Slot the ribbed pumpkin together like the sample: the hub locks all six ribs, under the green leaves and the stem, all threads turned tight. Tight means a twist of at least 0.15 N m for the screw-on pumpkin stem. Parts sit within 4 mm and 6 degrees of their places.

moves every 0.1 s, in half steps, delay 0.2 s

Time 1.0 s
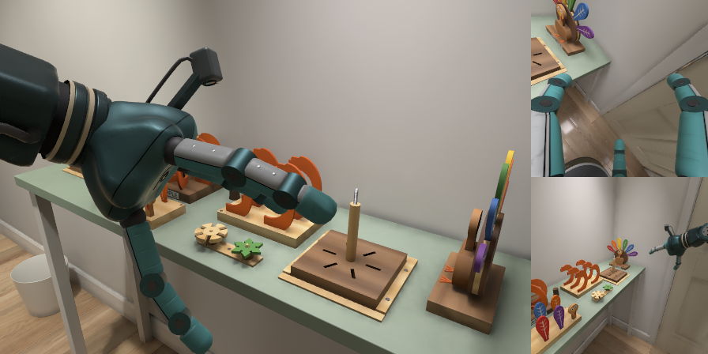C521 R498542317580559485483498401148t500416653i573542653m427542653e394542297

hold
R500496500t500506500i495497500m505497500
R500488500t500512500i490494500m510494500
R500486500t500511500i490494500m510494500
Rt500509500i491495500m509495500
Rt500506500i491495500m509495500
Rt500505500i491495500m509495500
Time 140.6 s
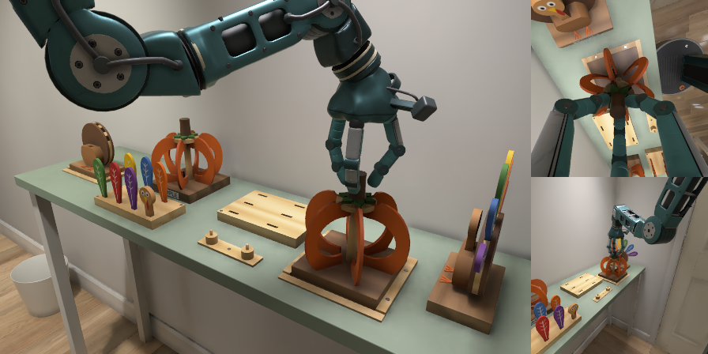C521 R532555383500600500402500480025t500474652i515509652m484509653e456509352

R501502502500594500500t500515494i483490489m519489488
R503502501500612500500t500522489i475485480m527484479
R503500501500614500500t500522489i476486482m526485481
R502500499498612501500i477487483m525486482
R502500499498612501500i478487485
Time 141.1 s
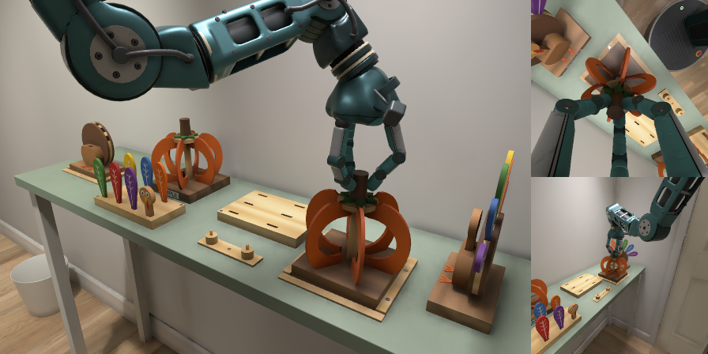C521 R532555384500600501410499543016t500477651i511506650m488507651e459507356

R501500497498612501500
R500500496498596501500
R500500496498556501500
hold
hold
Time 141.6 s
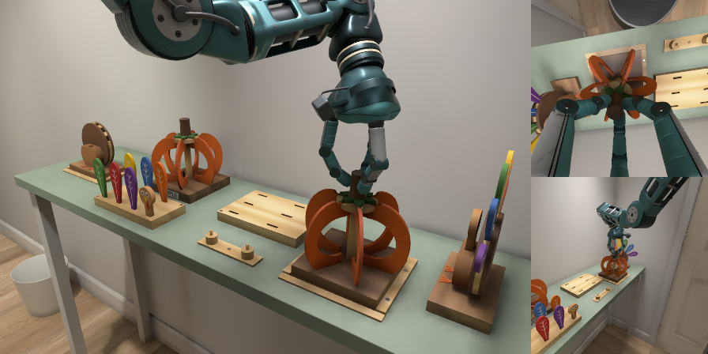C521 R532555384501600500480501598016t500477651i511506650m488507651e473497366

Rt500519491i481489487m520488486
Rt500508497i492495495m509495495
Rt500499500i500500501m500500501
Rt500499500i501501500m499500500
Rt500499500i501501500m499501500
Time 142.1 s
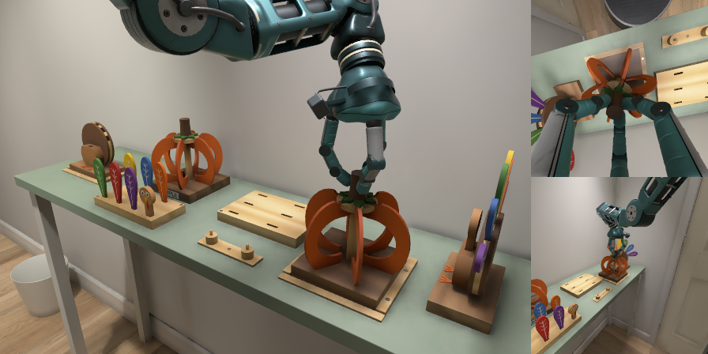C521 R532555384500600499481501598017t500476651i511506650m488507651e473497366

Rt500498500i502501499m499501499
hold
Rt500500499
Rt500502500m501499499
Rt500504500i498499499
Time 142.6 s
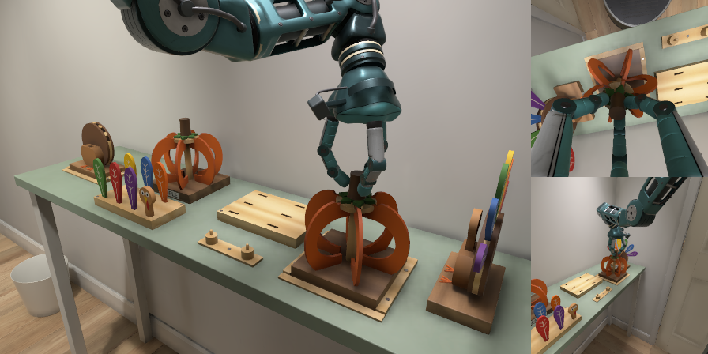C521 R532555383500600500481500598025t500473651i515509651m484509652e473497366

R500498500502498499500t500504500m502499499
R500498500502466499500
R499498498500422500500i497498499m503498499
R499500498500394500500m503498498
R499500498500388500500
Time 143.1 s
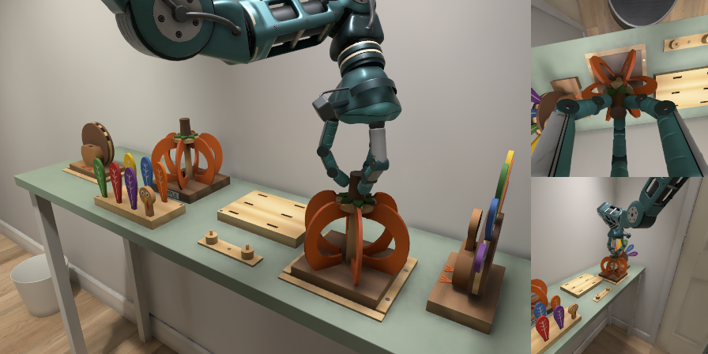C521 R532555384500600500466500594022t500478651i515509651m484509651e472498365

R501500497500388500500i497498499
R501500497501388497500t500499501i499500500m501499500
R502500499502388499500t500508497i490494495m510494495
R502500499502390499500t500517492i480488487m520488487
R503498501501422497500t500521489i476486483m525486483
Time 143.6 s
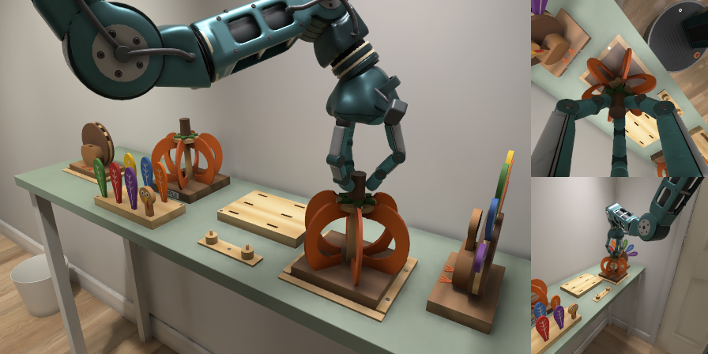C521 R532555383499600500403500523022t500477652i514508651m484509651e460507356

R503498501501466497500m523487484
R503500501502504499500m522487485
R501500502500524500500
R501500502500534500500
R501500502500536500500
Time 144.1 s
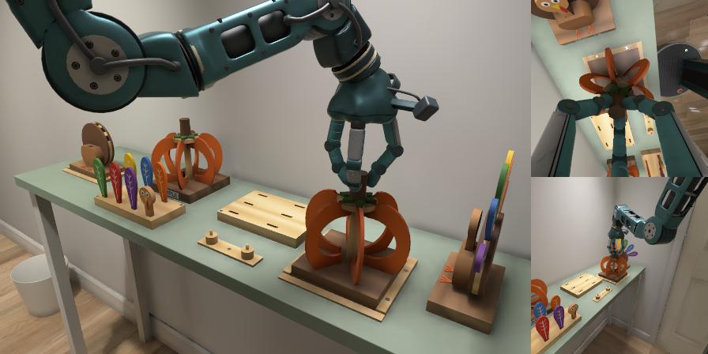C521 R532555383500600500401500485017t500479651i512507650m487508650e456509352

R502500499500536500500
R500502500500536500500
R502500499500526500500
hold
hold
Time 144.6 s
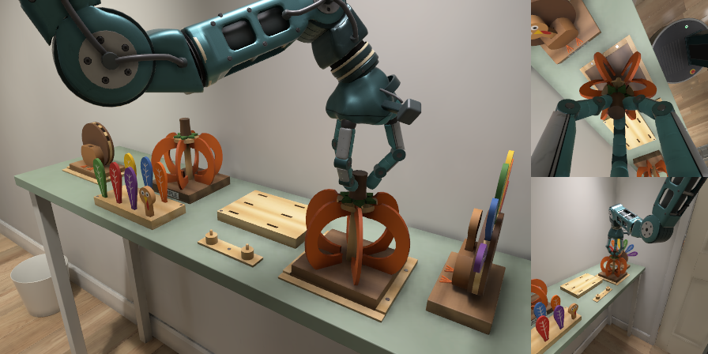C521 R532555384500600500401500515017t500479651i512507650m487507650e458508354

Rt500517491i481488487m519489488
Rt500507497i492495496m508495496
Rt500499500i500500501m500500501
R500498500t500499500i501501500m499500500
R500494500500498500500t500499500i501501500m499501500
R502486499500492500500t500498500i502501499m499501499
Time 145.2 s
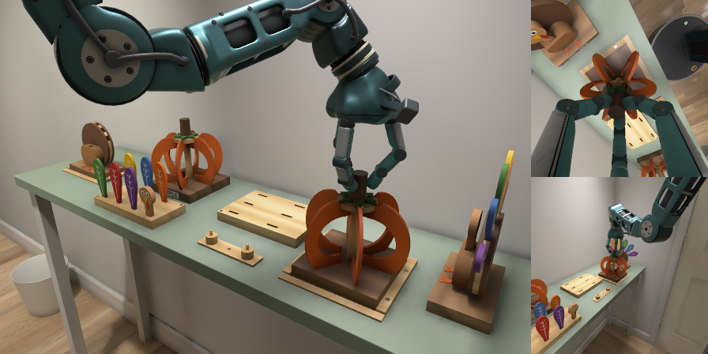C521 R532555383500600500401500517020t500477651i513508651m486508651e458508355

R502476499500484500500t500496500i504502500m497502499
R499468498502480499500t500489500i514508500m488507500
R491462496504488491500t500484501i518511502m481511501
R479456491508498482500t500483501i518511502m482510502
R464452486513504474500t500490501
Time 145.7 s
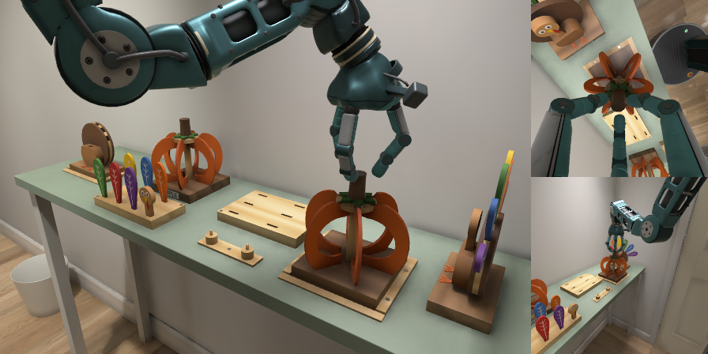C521 R532548383503600501400503506046t500466652i525515651m474515651e457509353

R453448481516508471500t500496500
R443448477515510469500
R438448475515510469500
R437450473516508471500
R440454474515506473500
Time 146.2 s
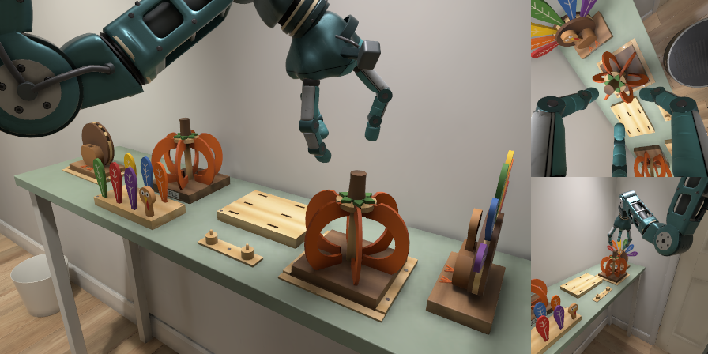C521 R522536379526596512404525513069t500456652i537521653m463521652e442514346

R449460478512506480500
R461468483509506483500
R478482489
R494496497503500496500
hold
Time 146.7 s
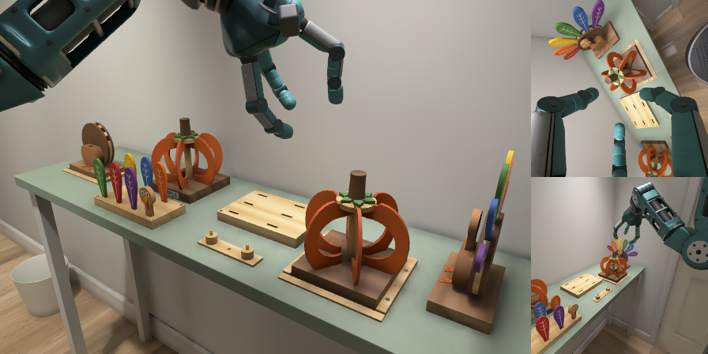C521 R509525373546587520412542522070t500456652i537521653m463521652e420515333

hold
hold
hold
R497502499
hold
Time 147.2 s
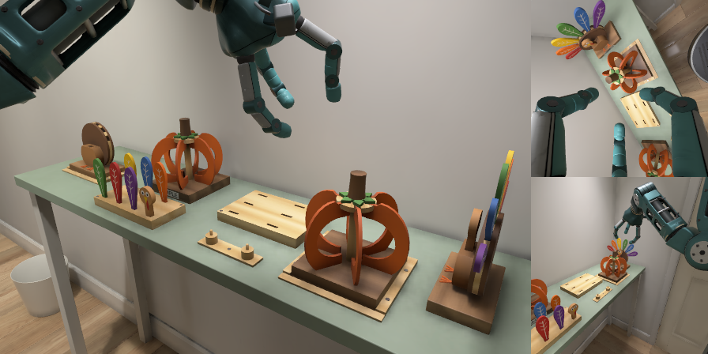C521 R510525373546586520412542522070t500456652i537521653m463521652e420515332

hold
hold
hold
hold
hold
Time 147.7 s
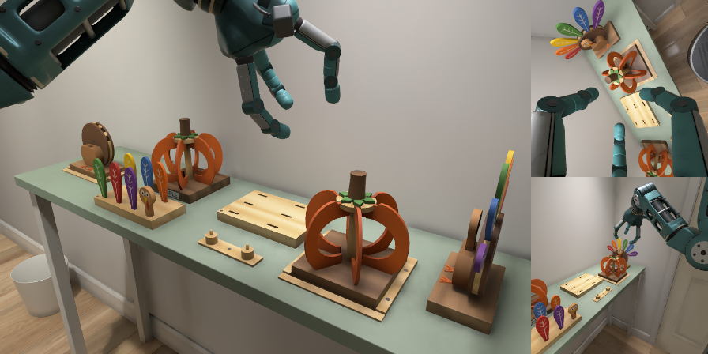C521 R509525373546586520412542522070t500456652i537521653m463521652e420515332

hold
hold
hold
hold
hold
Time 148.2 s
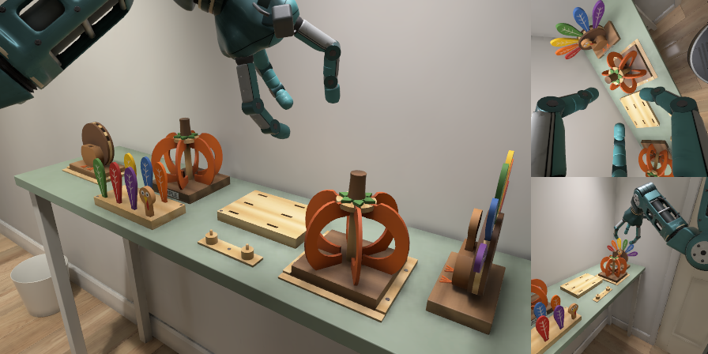C521 R509525373546586520412542522070t500456652i537521653m463521652e420515332

done
